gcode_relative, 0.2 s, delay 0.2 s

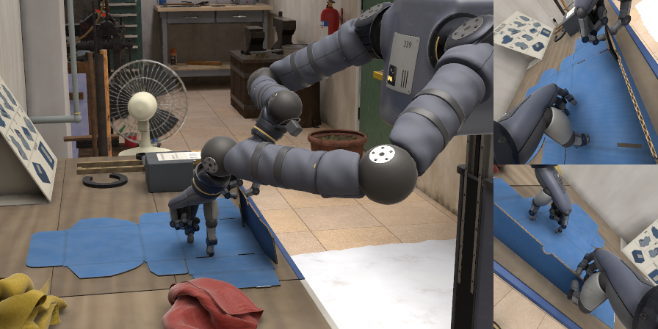R 437 -88 872, 2 0 -100, 100 9 2, 2, tips 18 34 106, 18 59 106, 6 44 64, -9 40 58, -22 41 52. L 550 56 837, 1 0 -100, -34 94 -1, 44, tips 14 -4 124, 16 -83 125, 6 -43 73, -9 -41 64, -21 -40 58. Base. Camera 818 1546 1372, -23 -94 -24, -97 24 0

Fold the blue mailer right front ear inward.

T1 G91 G1 X10.6 Y-5.9 Z16.7 A-0.1 B-0.2 C4.9 S26.8
T1 M100 (thumb) -3.1 -16.9 0.0
T1 M100 (index) -2.0 13.6 1.1
T1 M100 (middle) 0.0 -1.0 6.9
T1 M100 (ring) -0.8 0.5 6.0
T1 M100 (little) -0.2 -1.0 2.9
T2 G91 G1 X0.0 Y0.0 Z0.0 A0.0 B0.0 C0.0 S48.5
